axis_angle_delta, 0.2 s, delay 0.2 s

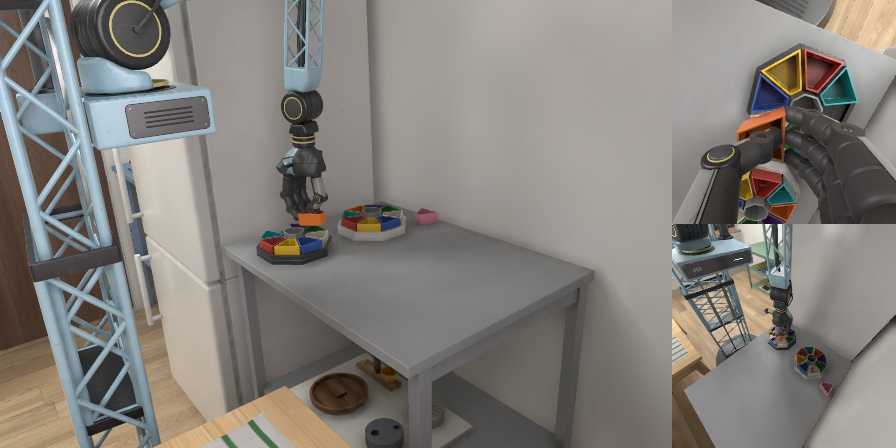R 483 175 121, -2 4 -100, -35 94 5, 0, tips 0 -12 175, 30 8 178, 0 9 177, -30 9 178. Camera -128 -1081 579, 46 82 -34, 86 -50 -6

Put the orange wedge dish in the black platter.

position: -3.3 10.0 -1.1; rotation: 0.03 0.02 -1.00 13.3; thumb: 0.0 1.3 -0.6; index: 0.0 -0.8 -0.3; middle: 0.0 -0.5 -0.2; ring: 0.0 -0.7 -0.3
